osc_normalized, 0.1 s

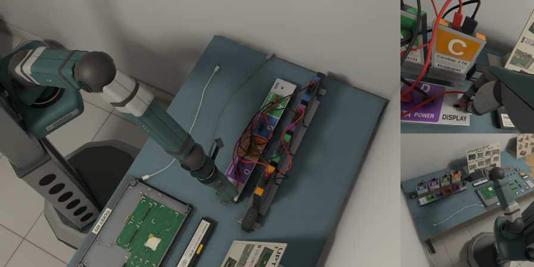R 369 -547 58, 24 18 -95, 6 -98 -17, 0, tips 2 38 124, 18 46 124, 6 45 63. Base. Camera 95 -951 1431, 20 40 -89, 82 -57 -7

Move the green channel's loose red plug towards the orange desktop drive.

[0.000, 0.002, 0.009, 0.000, 0.000, 0.000, 1.00, 0.000, 0.000, 0.000, 0.000, 0.000, 0.000, 0.000, 0.000, 0.000, 0.000, 0.000, 0.000]
